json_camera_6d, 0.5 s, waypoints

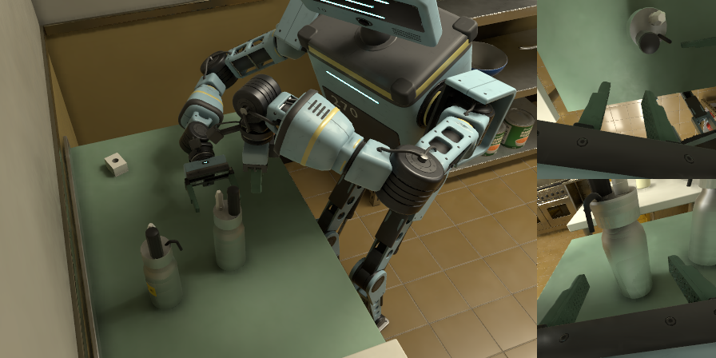R -130 57 1332, 34 81 -49, -94 24 -26, 98. L -23 0 1112, -1 71 70, 7 -70 71, 40. Base. Camera 1096, 0 -72 -70
{"right": {"position": [-0.130, 0.057, 1.332], "rotation": [0.091, -0.543, -0.835, -0.937, 0.238, -0.257], "gripper": 0.098}, "left": {"position": [-0.023, 0.000, 1.112], "rotation": [-0.997, -0.060, 0.042, 0.072, -0.700, 0.711], "gripper": 0.040}, "base": [0.000, 0.000, 0.000]}

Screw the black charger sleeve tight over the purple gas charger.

{"right": {"position": [-0.140, 0.031, 1.347], "rotation": [0.091, -0.547, -0.832, -0.936, 0.238, -0.259], "gripper": 0.098}, "left": {"position": [0.005, 0.004, 1.099], "rotation": [-0.998, -0.049, 0.042, 0.065, -0.703, 0.708], "gripper": 0.040}, "base": [0.000, 0.000, 0.000]}
